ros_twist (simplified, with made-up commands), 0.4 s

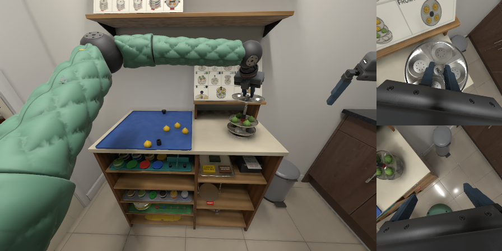R 571 -362 280, 33 -9 -94, -26 -97 0, 110. L 819 -128 224, 51 -25 -82, -45 -89 0, 24. Base. Camera 149 16 397, 85 21 -49, 23 -97 -1

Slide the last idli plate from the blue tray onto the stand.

right_twist: {linear: {x: 0.000, y: 0.002, z: 0.001}, angular: {x: 0.00, y: 0.00, z: 0.00}}
right_gripper: {position: 0.110}
left_twist: {linear: {x: -0.002, y: -0.001, z: -0.034}, angular: {x: 0.00, y: -0.01, z: -0.02}}
left_gripper: {position: 0.000}
cmd_vel: {linear: {x: 0.000, y: 0.000}, angular: {z: 0.000}}
